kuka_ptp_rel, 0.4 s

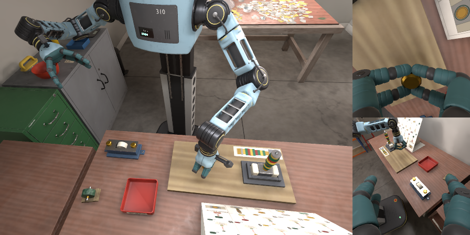R joints -15 61 30 126 -65 77 -129, 388 -236 383, 24 80 -55, 92 -37 -12, 112, tips 19 -66 131, 19 66 131, -19 66 131, -19 -66 131. L joints 22 43 -29 92 -133 92 7, 467 315 97, 1 0 -100, 96 -26 1, 0, tips 19 8 108, 19 -7 108, -19 -6 108, -19 6 108. Torso joints 817. Base. Camera 784 346 775, -59 -26 -76, -34 94 -6

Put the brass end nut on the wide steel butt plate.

L: PTP_REL {A1 -8.19, A2 11.38, A3 13.50, A4 5.73, A5 8.97, A6 3.01, A7 4.91}
L: SET_ring({ring_x 0.0, ring_y -1.2, ring_z -1.0})
